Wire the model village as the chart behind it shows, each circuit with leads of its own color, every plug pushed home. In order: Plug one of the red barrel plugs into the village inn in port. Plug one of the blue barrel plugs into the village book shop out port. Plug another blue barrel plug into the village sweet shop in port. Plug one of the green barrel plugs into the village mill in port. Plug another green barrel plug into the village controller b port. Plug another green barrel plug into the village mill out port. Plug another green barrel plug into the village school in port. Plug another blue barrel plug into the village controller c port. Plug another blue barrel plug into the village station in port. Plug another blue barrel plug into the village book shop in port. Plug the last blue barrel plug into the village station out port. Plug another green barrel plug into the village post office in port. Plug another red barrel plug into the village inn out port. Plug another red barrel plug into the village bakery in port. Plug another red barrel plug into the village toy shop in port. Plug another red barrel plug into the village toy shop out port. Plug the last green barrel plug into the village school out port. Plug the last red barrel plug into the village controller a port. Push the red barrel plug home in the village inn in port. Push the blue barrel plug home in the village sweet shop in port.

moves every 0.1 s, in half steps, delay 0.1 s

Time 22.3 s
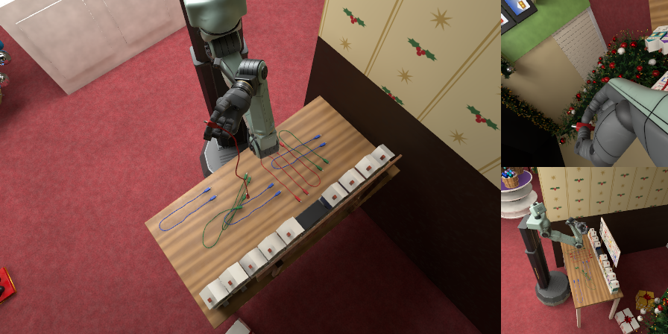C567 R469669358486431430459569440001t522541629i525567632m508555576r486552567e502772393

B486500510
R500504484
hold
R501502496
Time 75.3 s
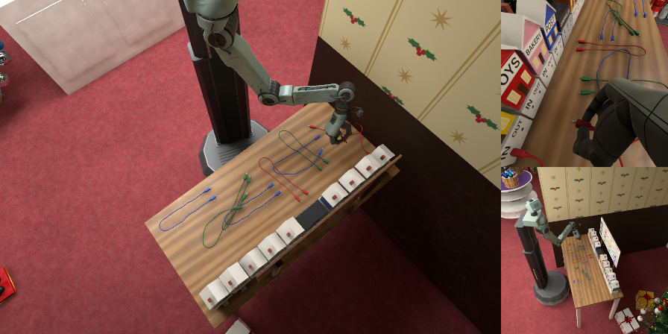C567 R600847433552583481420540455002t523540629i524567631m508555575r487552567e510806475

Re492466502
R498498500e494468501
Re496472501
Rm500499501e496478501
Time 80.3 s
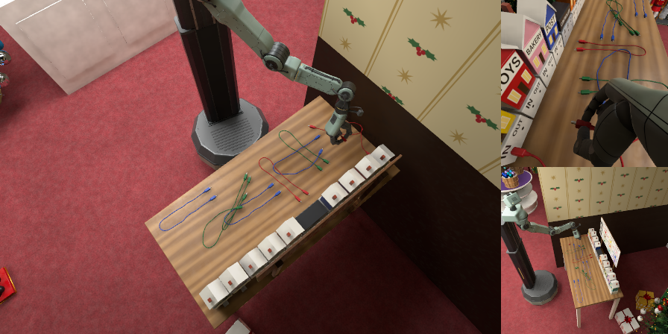C567 R600847433552583481420540455001t523540629i525567631m508554576r487552567e517771498

R499500486 B495500501
R499500488 B496500500
R500500490 B497500500
hold
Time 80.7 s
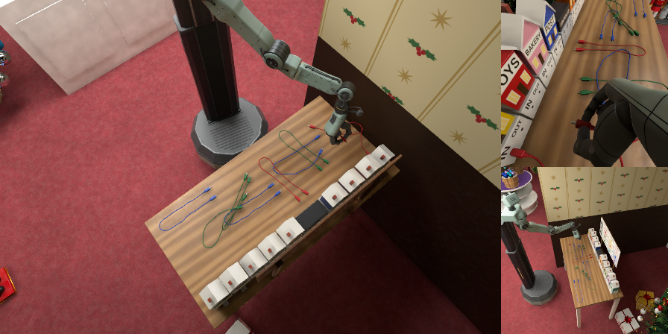C567 R600847433552583481420540455001t523540629i525567631m508554576r487552567e518769498

R500500498
R500500498
hold
hold
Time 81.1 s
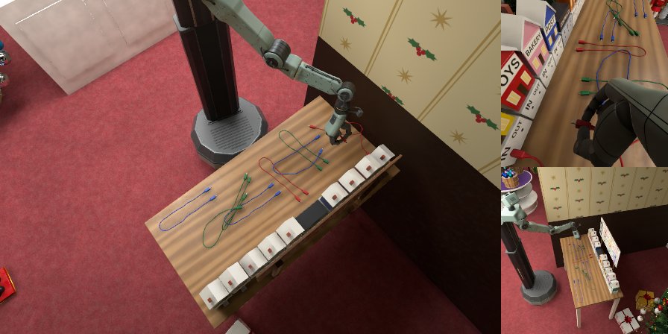C567 R599847432552583481420540455001t523540629i525567631m508554576r487552567e518769498

hold
R489502507500500502500
R475506516499500504500
R455510529499502506500t503510495
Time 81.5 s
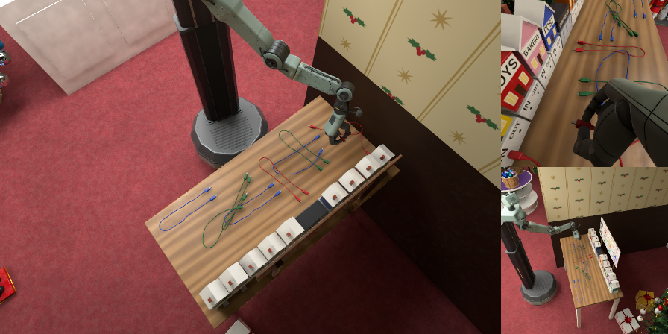C567 R598847433551584481419539455001t523540629i525567631m508554576r487552567e517770498

R436514542498502509500
R422518551498502511500t503512494i501490494
R415522557499502513500t502514493i501488493
R413522558499502513500t502516492i502487493
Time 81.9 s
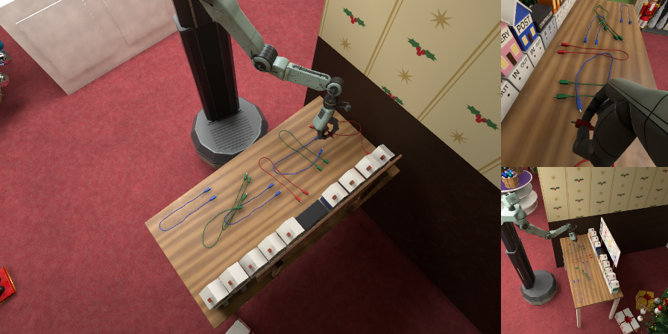C567 R583851443545587479416533456001t524540629i525567631m508554576r487552567e505783506

R413522558499504515500t502517491i503485492
R412522556497504515500t503519490i504484491
R414524555497502513500
R427528548499502513500
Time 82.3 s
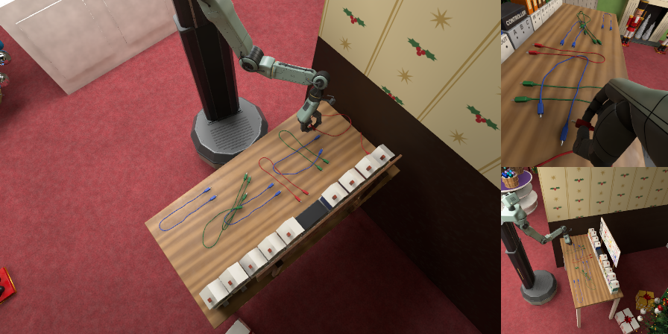C567 R563856456536591477413524457001t524540629i525566631m508554576r487552567e490795516

R443532536500502510500
R466538522
R484542510501500504500t502515492i503487493m500501499
R495536503t501511495i502491496
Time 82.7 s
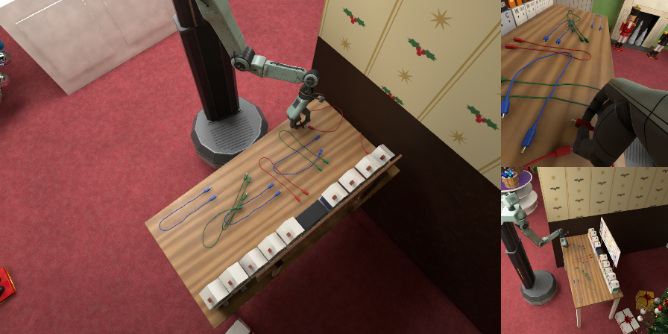C567 R552864463530592477411518458001t524540629i525566631m508554576r487552567e480799521

R498526500t501510495i501492496
R498516500
R498508500
R500502500i501492496
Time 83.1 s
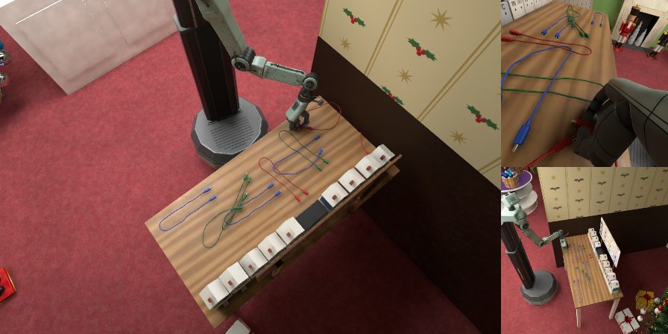C567 R552868463530593477411518458002t523540629i525567631m508555575r487552567e480799521

hold
hold
hold
Rt501505498i501496498
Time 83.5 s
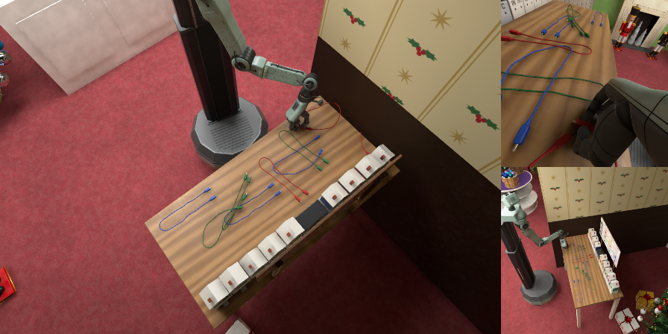C567 R552869463530593477411518458002t523540629i525567631m508555575r487552567e480799521

Rt500499500i500499500
Ri500501500
hold
Rt500500499i500501499
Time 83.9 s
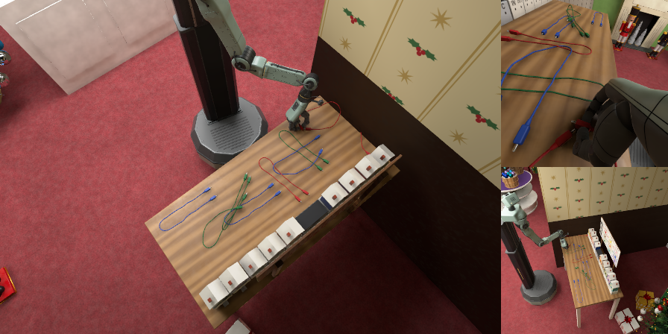C567 R552869463530593477411518458004t523538629i524568632m508555575r487552567e480799521

Rt500499500i500501500
Rt500495499i499505499m500500501r500500501
Rt500491500i499512499m500499506r500498505
Rt500493500i499510499m500497509r500496508
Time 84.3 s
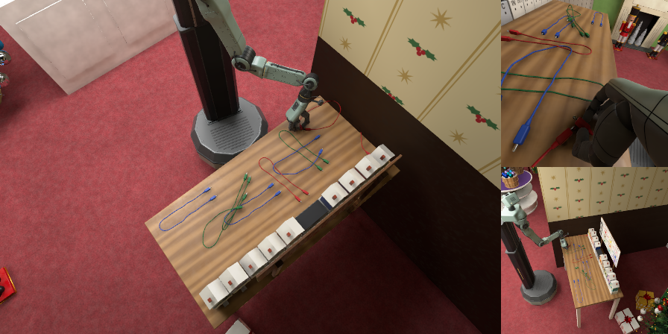C567 R552869463530593477411518458011t523534629i524574631m508554577r487552568e480799521

Rt499498500i499505500m500498509r500497508
Rt499503500m500499508r500499507
Ri500499500r500500505
Rt500503500i500499500m500500504
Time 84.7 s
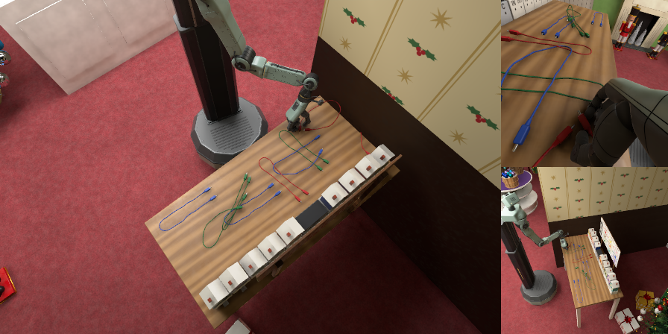C567 R552868463530593477411518458014t522532629i523579631m508552587r487549577e480799521

hold
Rr500500501
R500496500t500501500i500499500
R500488500t500501499i500498499
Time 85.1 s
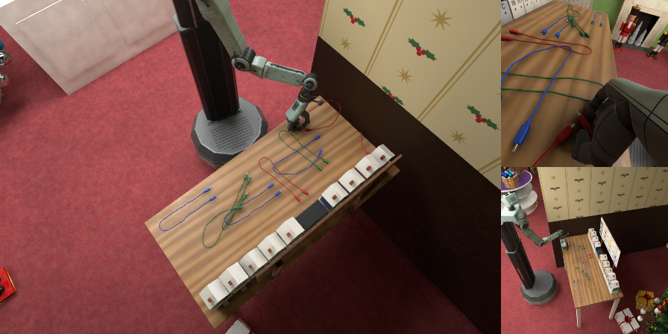C567 R552868463530593477411518458012t522535629i523578631m508552589r487549579e480799521

R499478502500498500500t500504498i501494498m500500497r500500497
R497466505502494501500t500499500i500499500m499501500r500499500
R497460513503484503500t500500501i500501501r500500501
R494464526506468507500r500500502
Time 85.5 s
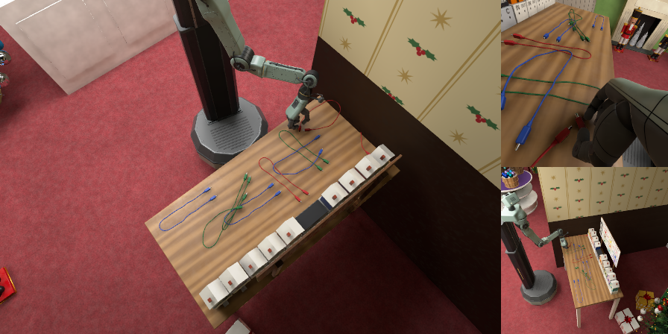C567 R551862464530593479413518455009t522536628i524575630m508552588r487548579e479800522

R490472537509454510500m500500501
R490478545511444512500
R489482550510440514500
R490484552508438515500
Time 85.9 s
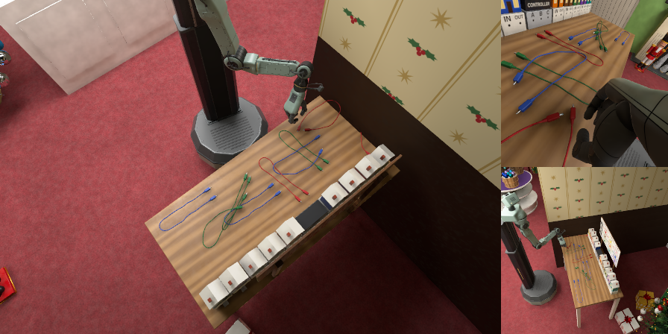C567 R549856473527596496433516427010t522536629i524577631m508553590r487548580e471802525

R490486552508438515500
R490486552506438517500
R490486554502438518500
R491484556502438516500
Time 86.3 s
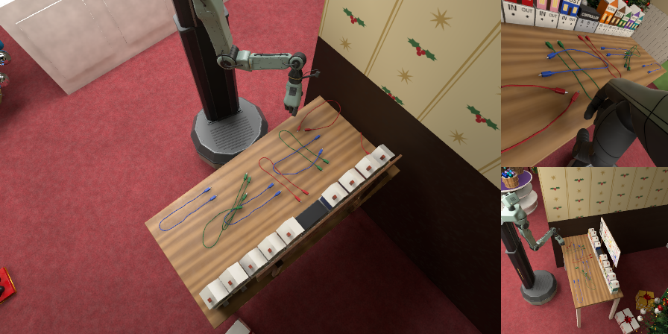C567 R546853486512599510473513405010t522536629i524577631m508553590r487548580e461804529

R491484556500438516500
R492484555498440517500
R491484558496440517500
R491484558493438516500
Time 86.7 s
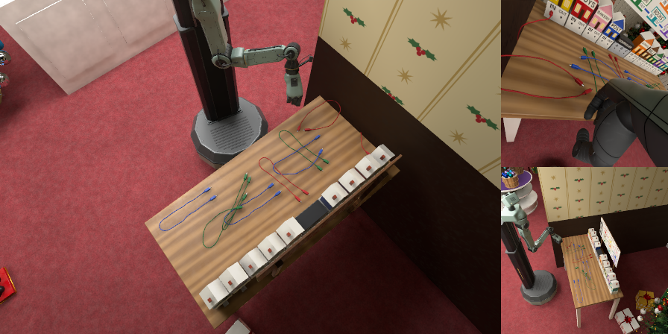C567 R543849500491599509523511403010t522536629i524577631m508553590r487548580e453805532

R489486558493438514500
R489486558491440514500
R488486560489440513500
R488486560488438511500
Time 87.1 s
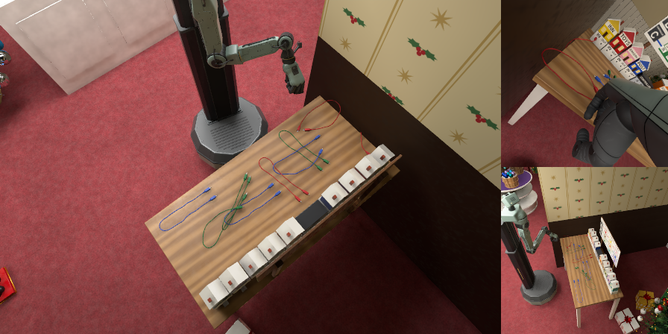C567 R541846511480598496560508420010t522536629i524577631m508553590r487548580e447805533

R488484560488438509500
R486484561487440507500
R483486559487440505500
R483486559484438504500
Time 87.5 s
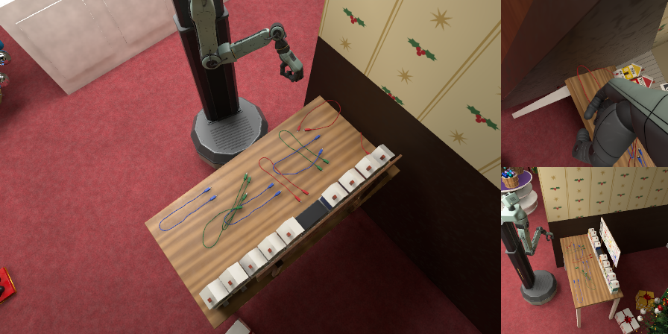C567 R538842523481595474590506456010t522536629i524577631m508553590r487548580e439805531

R483486559484438502500
R483486559485440499500
R481486560485440499500
R481488558487438497500
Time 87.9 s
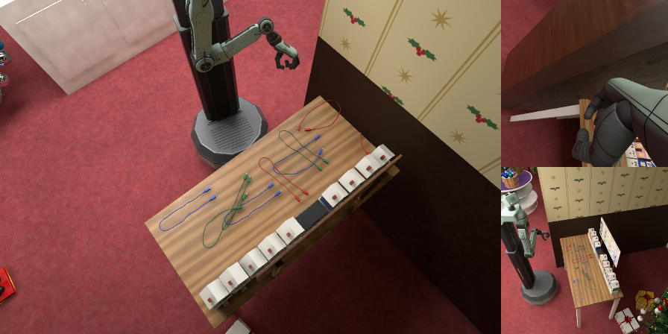C567 R535838536497590456600504501010t522536629i524577631m508553590r487548580e430803526

R480488556486438495500
R478486556488440493500
R478486556489438490500
R479488552489438488500
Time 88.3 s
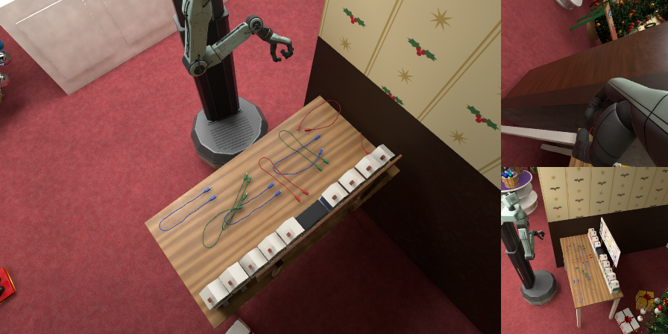C567 R531835549524583450588503547010t522536629i524577631m508553590r487548580e422801518

R481488550491440488500
R482488547493444489500
R484490539496454491500
R490494527498468492500
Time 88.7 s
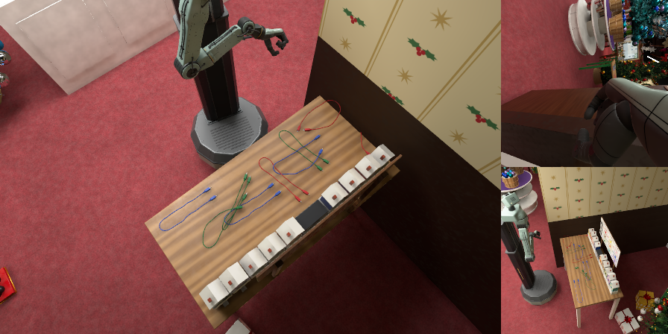C567 R528832560551576460560502580010t522536629i524577631m508553590r487548580e413797510

R495498515501482496500
hold
R500502500502498500500
hold
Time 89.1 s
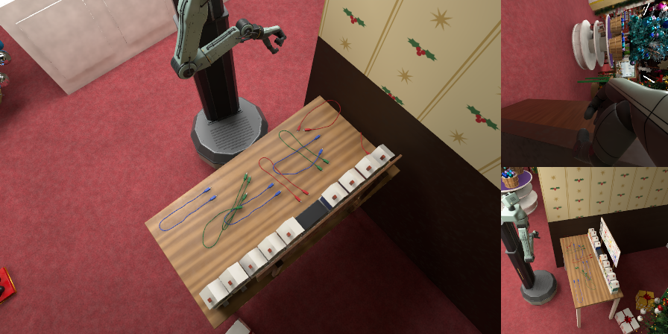C567 R528831563558574466550500587010t522536629i524577631m508553590r487548580e410795509

R500500500
B502500499
B509500493
B519500484
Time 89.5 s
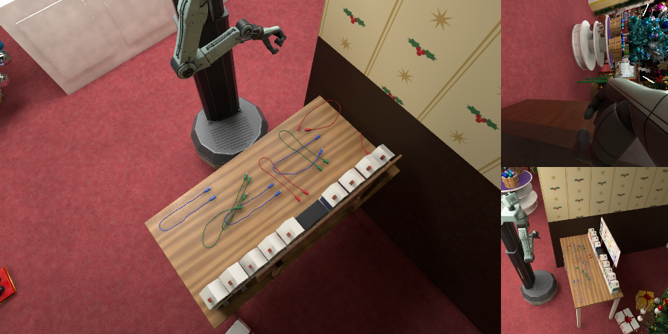C567 R528831561558574466550500586010t522536629i524577631m508553590r487548580e410795508

B529499474
B538499466
R501500494 B546498461
B552498456
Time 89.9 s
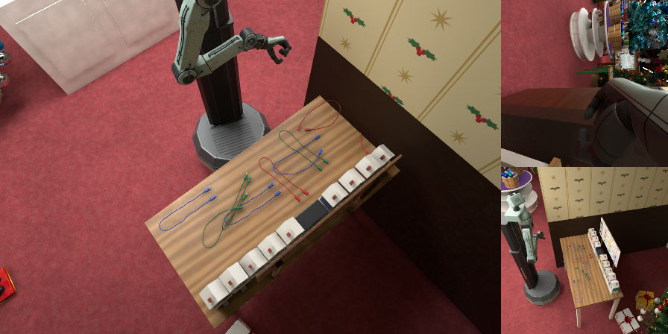C567 R534831541555574462557500582010t522536629i524577631m508553590r487548580e411795500

B555498453
B557497451
B557497451
B555498455
